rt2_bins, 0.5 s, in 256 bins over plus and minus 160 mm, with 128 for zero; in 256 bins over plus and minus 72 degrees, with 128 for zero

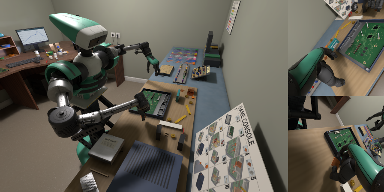R 464 -90 56, 15 7 -99, -45 89 -1, 15, tips 18 26 107, 17 66 108, 7 45 64, -10 42 58, -22 41 52. L 398 319 163, 1 0 -100, -91 42 -1, 75, tips 15 -2 124, 24 -92 126, 6 -92 125, -10 -40 66, -21 -39 60. Base. Camera 698 -702 644, -29 78 -55, 94 34 -1

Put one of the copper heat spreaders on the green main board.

0 105 196 124 128 128 86 255 128 128 128 128 128 128 128 128 128 128 128 128 128 128 128 128 128 128 128 128 128 54 128 128 128 128 128 128 128 128 128 128 128 128 128 128 128 128 128 128
